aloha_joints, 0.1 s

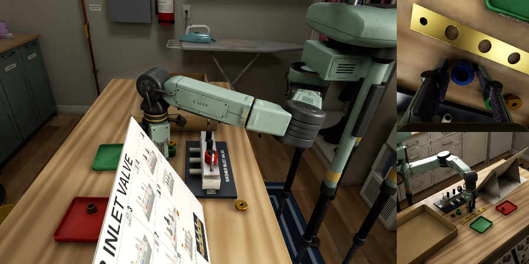R joints -70 100 82 88 80 98 140, 724 238 906, 0 0 -100, 36 -93 0, 46. Torso joints 611. Base. Camera 638 844 1383, -4 -85 -52, -100 2 4
[-1.230, 1.740, 1.431, 1.540, 1.403, 1.713, 2.435, 0.39, 0.611, 0.000, 0.000, 0.000]

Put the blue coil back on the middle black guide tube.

[-1.230, 1.740, 1.431, 1.539, 1.403, 1.713, 2.435, 0.24, 0.611, 0.000, 0.000, 0.000]
